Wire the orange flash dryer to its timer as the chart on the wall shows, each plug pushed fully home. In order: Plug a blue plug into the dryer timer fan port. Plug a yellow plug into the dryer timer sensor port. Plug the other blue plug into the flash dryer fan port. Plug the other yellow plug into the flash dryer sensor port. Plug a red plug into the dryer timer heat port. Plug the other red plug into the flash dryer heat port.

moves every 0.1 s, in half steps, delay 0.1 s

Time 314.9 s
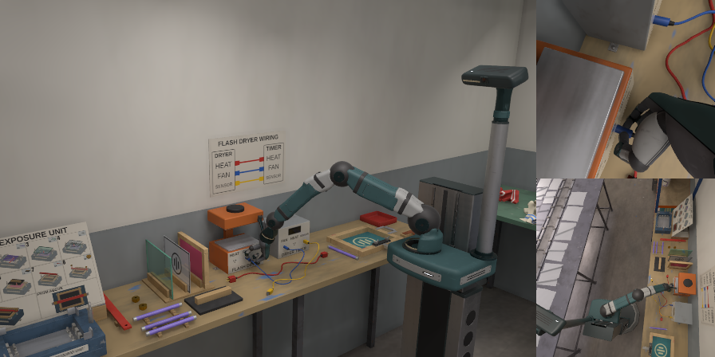C515 R479719738416554496550581532001t517535606i519556608m506545563e572612701

hold
hold
Rt502513493i503487492
R500500500t501505498i501495498
Rt500499500i500501500
Rt500496501i500503500
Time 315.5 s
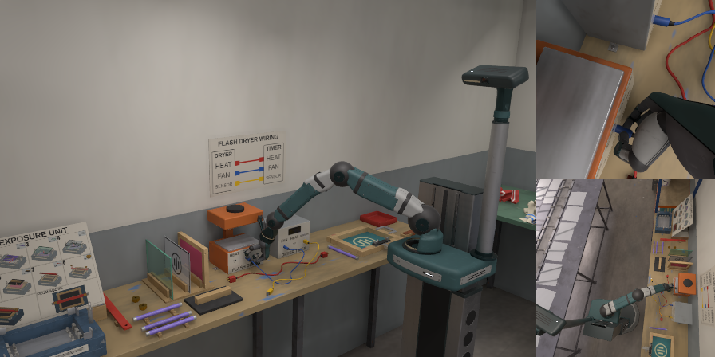C515 R479719738416554496550581532001t517535606i518556608m506545563e572612701

R498500499t500494501i499505499
R501498498t500492501i499509499m500499505
R518488496t500496500m500498507
R535472492502498500500t500499499i499504500m500498508
R545448483504492499500m500500506
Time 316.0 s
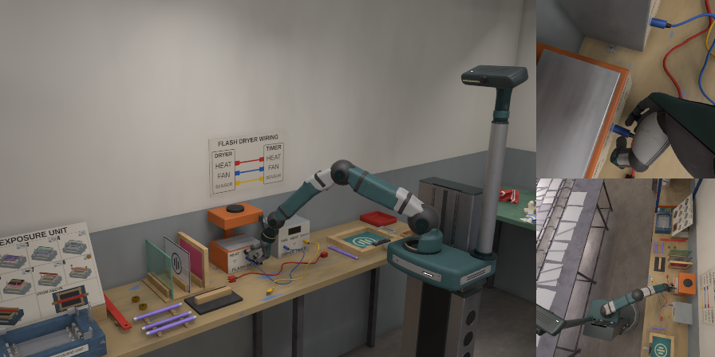C515 R481717737416554496550581532013t517527607i517566607m506543568e573610700

R550428476507482496500m500501504
R570428475516470496500m500501503
R591442478522458497500t500499500i500501500
R608462487529452499500
R612480494533450498500t500498500i500502500
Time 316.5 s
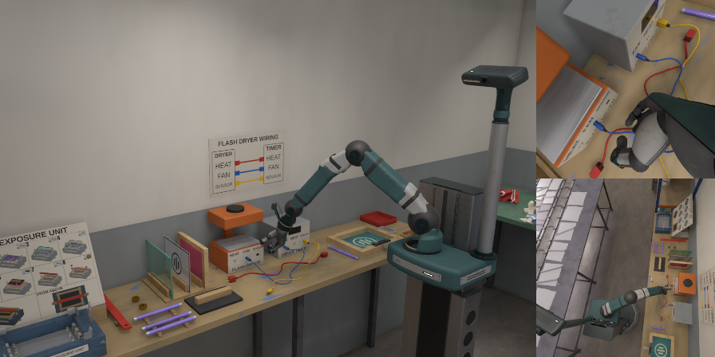C515 R496703732419556485543576549013t517527606i517566607m506544574e585591697

R606490497532454496500
R596492498530460497500t500498500i500502500
R583492497526468496500
R569494498522474497500
R541496499514484497500
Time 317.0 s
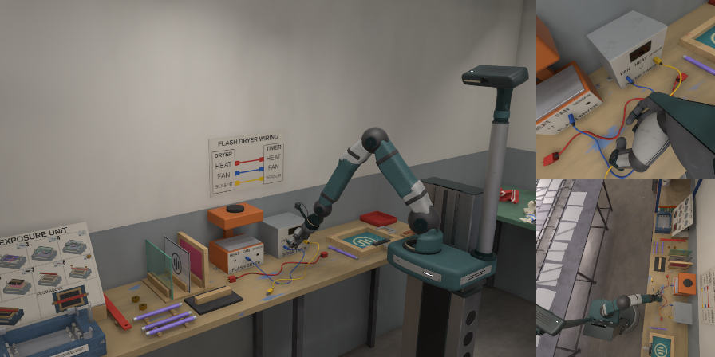C515 R525699730429565472518555581017t517525606i517569607m506544574e600578695

hold
R500502500
hold
hold
hold
B497500503
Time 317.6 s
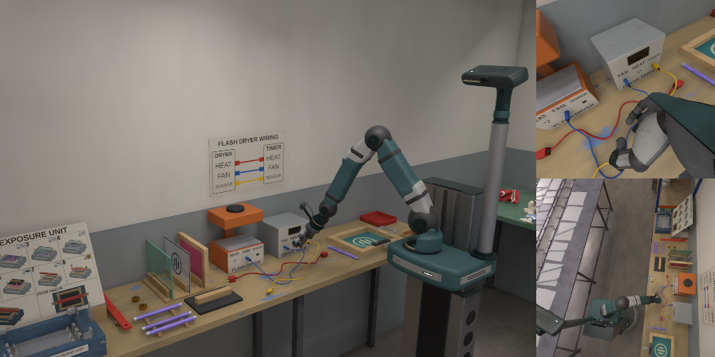C515 R528699730431566471515552584017t517525606i517569607m506544574e602577695

B490500512
B480500527
R502498500 B468499542
B458498554
B451497564
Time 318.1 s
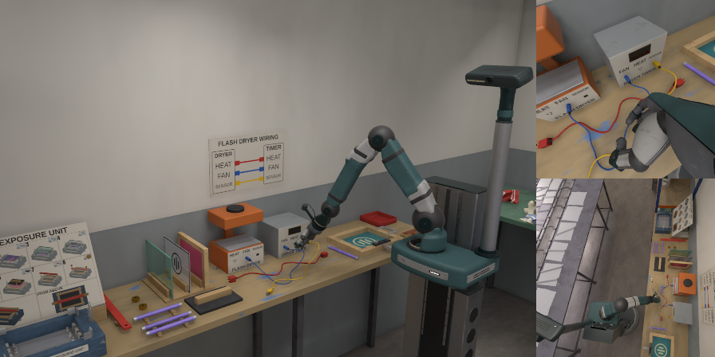C515 R530700725433567467509552585017t517525606i517569607m506544574e607577696

R502500500 B445497570
B441496575
B439496578
B440495578
B443496573
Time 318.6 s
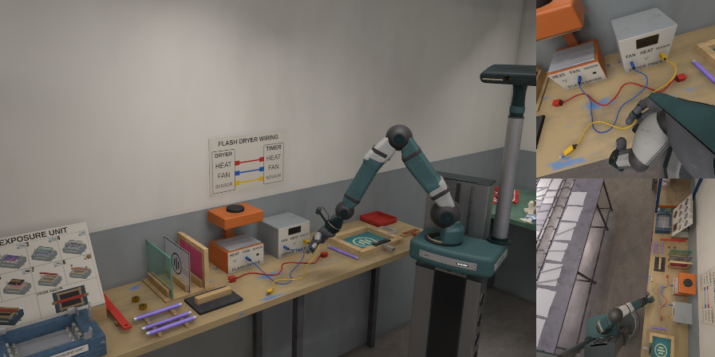C515 R542699713442566452490552585017t517525606i517569607m506544574e625577702

B449497565
B455497556
R498500499 B464498546
B475499531
R498502499 B486499516
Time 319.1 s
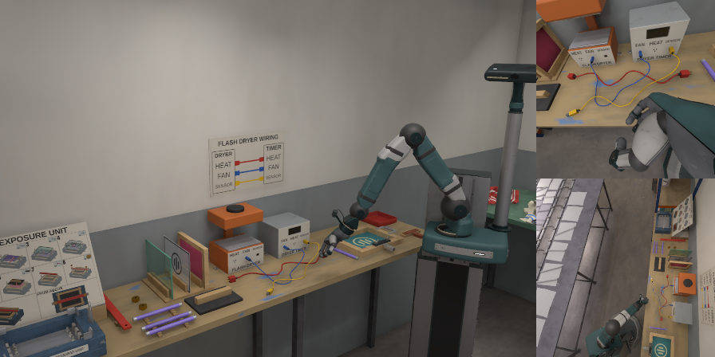C515 R557699703455566440470552580017t517525606i517569607m506544574e639577712

R498502499
hold
hold
hold
hold
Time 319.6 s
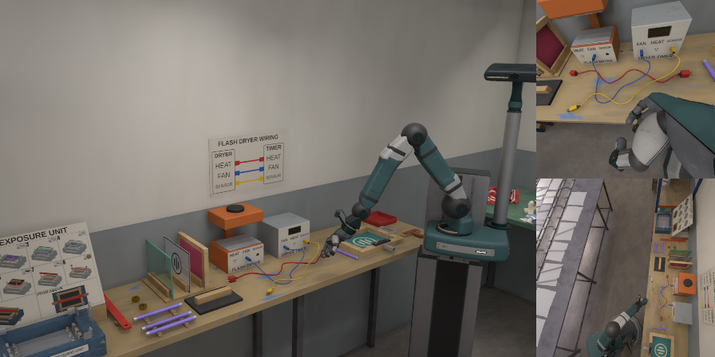C515 R560699702458566438467552579017t517525606i517569607m506544574e641577714

B500500500
Rt500498505i499504506
Rt500489514i497515515
Rt502476517i498528516
Rt501470512i499530509
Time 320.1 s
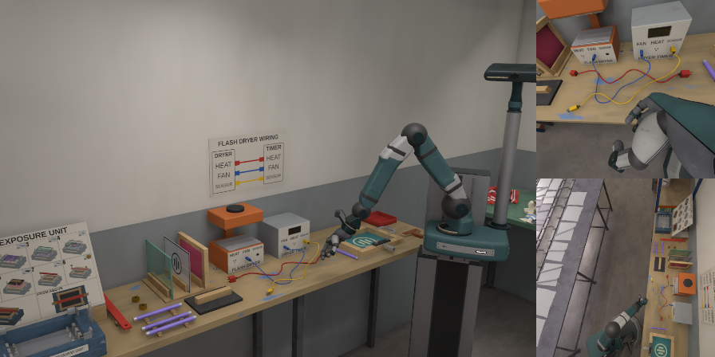C515 R560699702458566438467552579028t517518616i515579619m506544574e641577714

Rt500474504
Rt498485500i501508499
Rt497494499
hold
R496500499500498502500t499504501i500496501
R474502496506490509500t499509502i500492502m500500499
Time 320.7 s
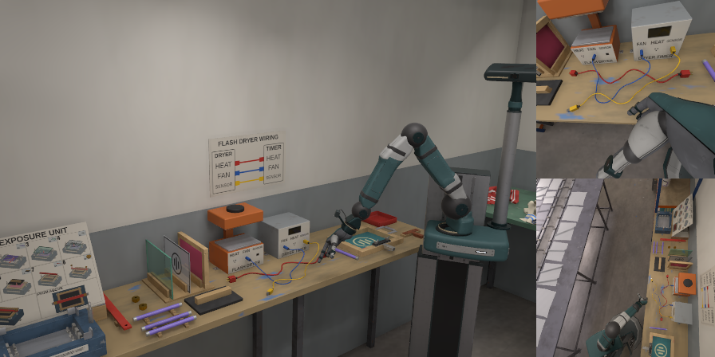C515 R560699702458566438467552579071t516488623i515605624m506544574e641577714

R447506492512480516500t500503501i500497501m499500500
R419508486520470524500t500506500i500494500
R403510482526466531500t500510500i500489500m500500501
R391512481531462536500i500488500
R382512481536462539500t500510500i500489500
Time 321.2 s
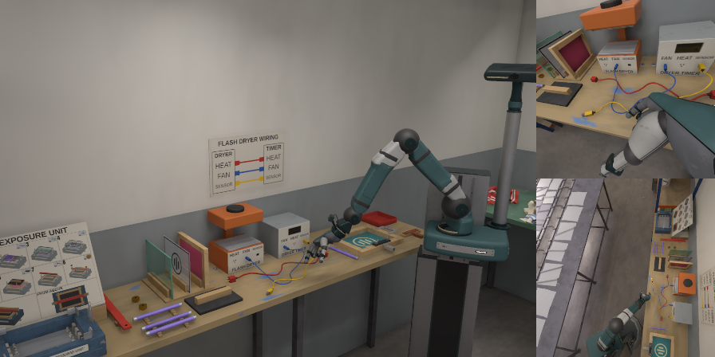C515 R547701700459568439448538577059t516496625i515597626m506544574e632583713

R384512480536464539500t500510500i500489500
R393512480535470537500t500510500i500489500
R408518483533474533500t500509500i500489500
R425526487527480528500t500509500i500489500
R453542493517488519500t500509500i500494500
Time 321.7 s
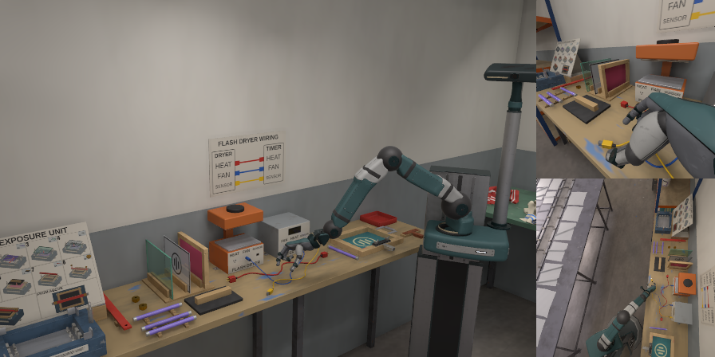C515 R517705695455573448420492559032t515513625i515577626m506544575e618601710

R477552497509496510500t500509500i500495500
R494550499t500505499i500490498m500500499
R498540500500500502500t500504500i500498500
R500522502
R500510502
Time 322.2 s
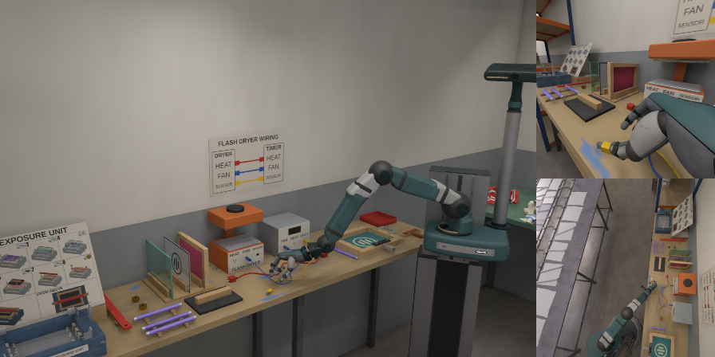C515 R510716694451573452418480553016t516524624i516565625m506544574e611614710

Rm500500501
hold
R500500498
R489514490500498500500
R481528480
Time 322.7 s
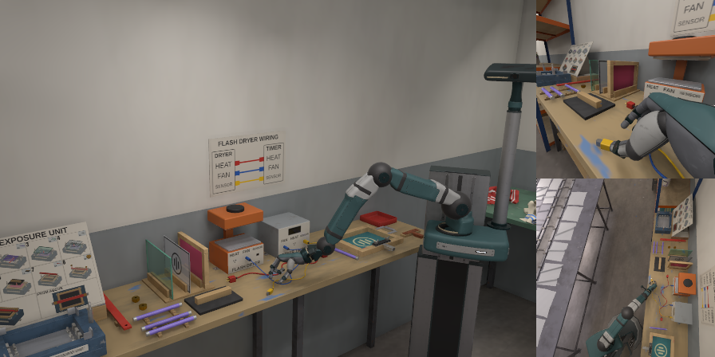C515 R510718694451573452418480553016t516525625i516568626m506544575e610615710

R478536478500498500500
R484534483498498500500t500503499i500498499
R489528490i500498500
R494522493t500506500i500495500
R497514497
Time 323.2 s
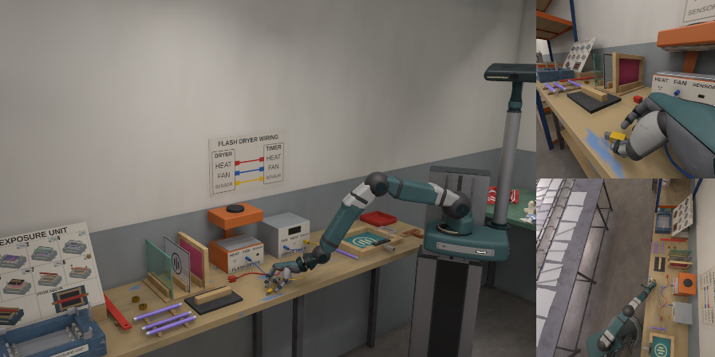C515 R506726689452572450417480552013t516527624i516567625m506544575e607624708

Ri500495500
Rt499505500i500495500
Rt499505500i500495500
Rt499505500i500494500
R500500500t499503499i500496499m500500499
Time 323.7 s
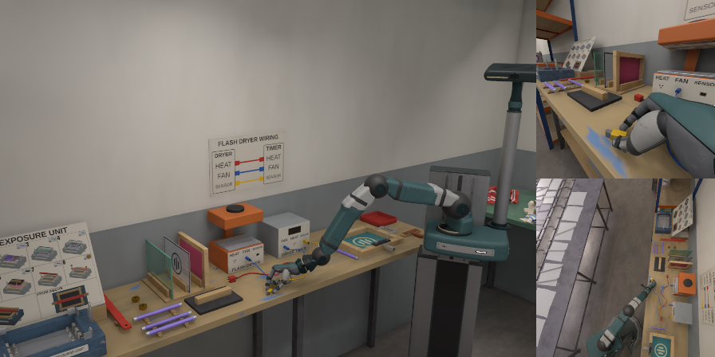C515 R505727689452572450417480552004t516533625i516561626m506544575e607625707

Rt500508497i502492497m500500497
R500498500i501492497
R500482500496504499500t500506498i501495498m500500497
R500464502487508497500m500500497
R499442504476514493500m500500497
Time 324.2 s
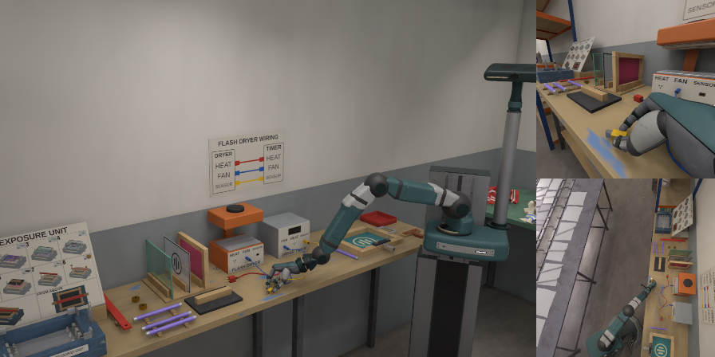C515 R505725689452571449417482553003t516533625i516559625m506544571e607624707

R500430510467520491500m500500497
R501438522460526489500t501507498i501494498m500500497
R501454537454532488500t501506498i501495498m500500497
R501474549452536489500i501494498m500500497
R501488555452538489500
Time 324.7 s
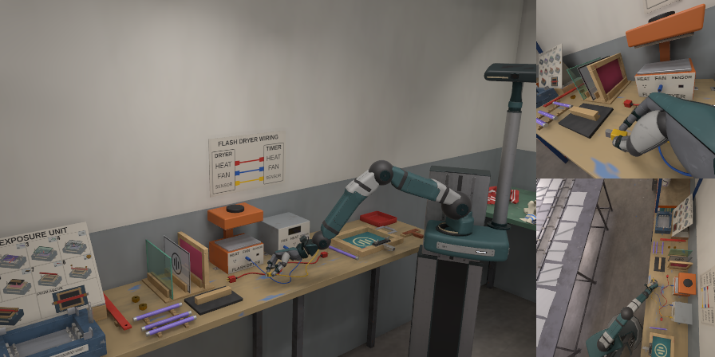C515 R505710694444556439431510572003t516534624i516560625m506544567e611613710

R501494557452538489500t501508498i501493498m500501498
R501498557453540491500t500507498i500494498
R501500557453540491500t501508498i501493498
R502500559453540491500t501509498i501492498m500500499
R501498557453542493500t501510497i501490497
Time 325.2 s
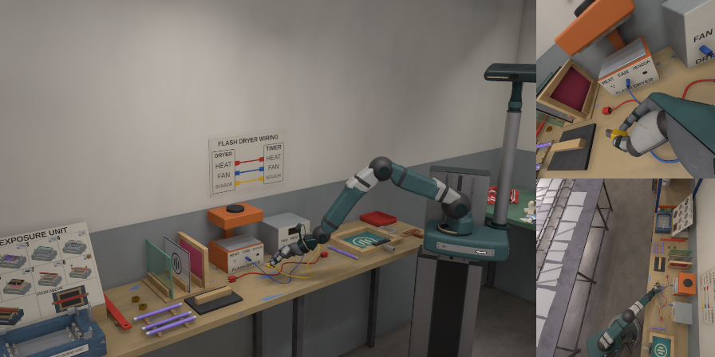C515 R505708709427535441461548578004t516534624i516559625m507545564e612610715

R501498557453542493500t501511496i501489496m500500499
R501498557453542493500t502513496i502488496m500500499
R501496557453542495500
R501498557455544494500
R501498555455544494500
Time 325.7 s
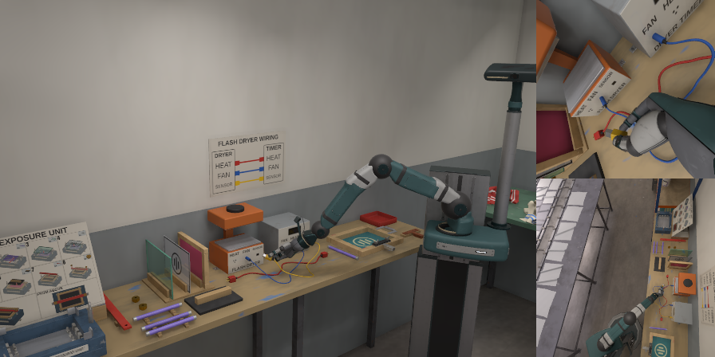C515 R505707724410519461491580560003t516534624i516559625m507545563e613609720

R498504552458542496500
R493508549460540495500
R488518544464536496500
R485526541469534497500
R484534535475528498500
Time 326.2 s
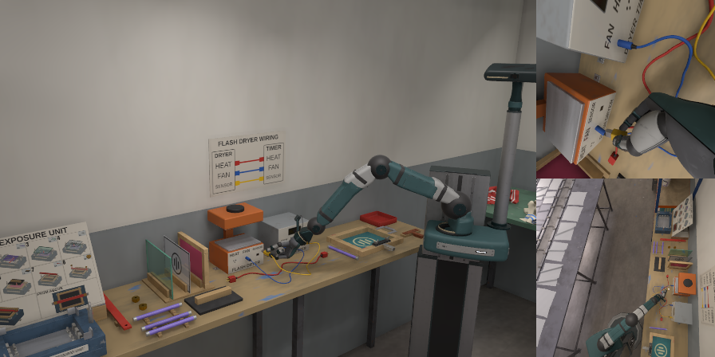C515 R503708736402514487509595531003t516534624i516559625m507545563e612611724

R482536529479522499500t501508498i501492498
R485534522484518500500t501505499i501495499
R488526517488514501500m500500501
R492514510494508499500
Rm500500502
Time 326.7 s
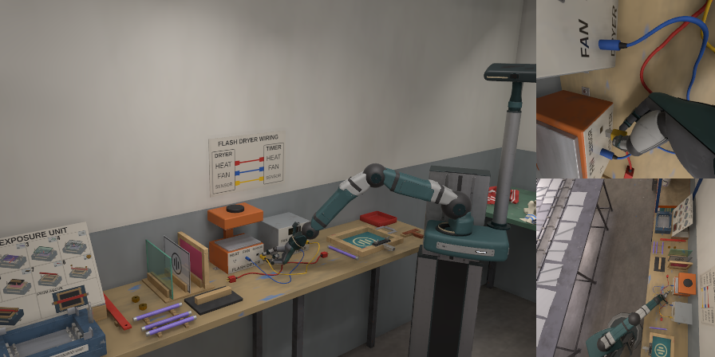C515 R499717743401513504514598511004t516534624i516560626m507545563e609620726

hold
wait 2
R500500502
R497500505
R494500508501500498500
R494500508
